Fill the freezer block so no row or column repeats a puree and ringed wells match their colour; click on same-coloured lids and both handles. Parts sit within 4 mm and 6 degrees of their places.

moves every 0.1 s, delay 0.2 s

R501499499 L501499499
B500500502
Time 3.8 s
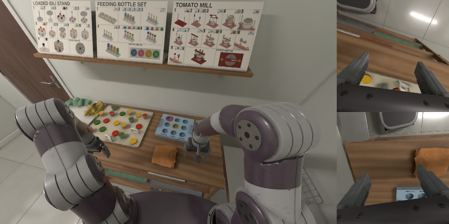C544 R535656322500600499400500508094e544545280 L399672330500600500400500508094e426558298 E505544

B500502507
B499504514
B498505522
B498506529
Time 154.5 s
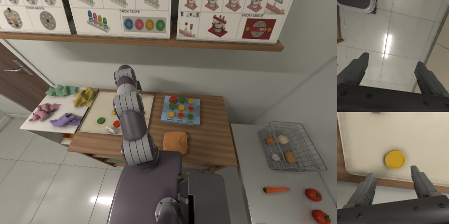C557 R434695411497599510404500471071e451599351 L399669128501600500494500400094e431556154 E414557

hold
hold
hold
hold
R502499499
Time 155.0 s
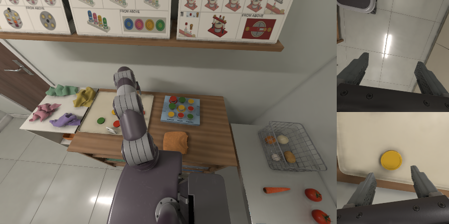C557 R432695412497599510405500469071e451600351 L399669128501600500494500400094e431556154 E414557

hold
hold
hold
R501514499
R502530500
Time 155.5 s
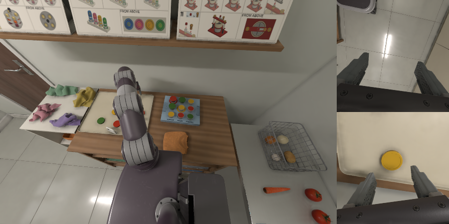C557 R433695412497599510405500469071e451599351 L399669128501600500494500400094e431556154 E414557

R502536501
R500532502
R500521501
R500510500500500501473
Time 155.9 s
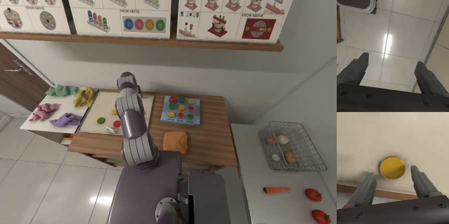C557 R433709412497600509405500469071e450612352 L399669128501600500494500400094e431556154 E414557

hold
R501498499
R501498499501500500500
hold
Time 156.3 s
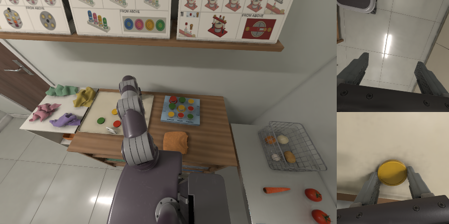C557 R433712412497600509405500469055e451615353 L399669128501600500494500400094e431556154 E414557

hold
hold
hold
R501498499
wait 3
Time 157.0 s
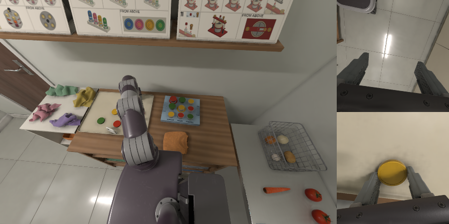C557 R433711412497599510405500469055e451614353 L399669128501600500494500400094e431556154 E414557

R501484499
R503468499500501500500
R513457498500503500500
R525455496500506500500
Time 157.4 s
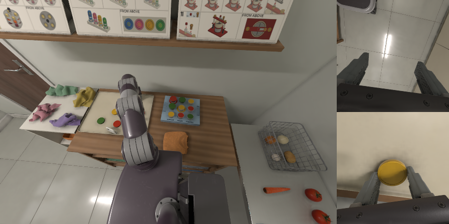C557 R433705412497599510405500470055e451608352 L399669128501600500494500400094e431556154 E414557

R538460494501510500500
R548469493501513500500
R554478493501514500500
R556485493501515500500
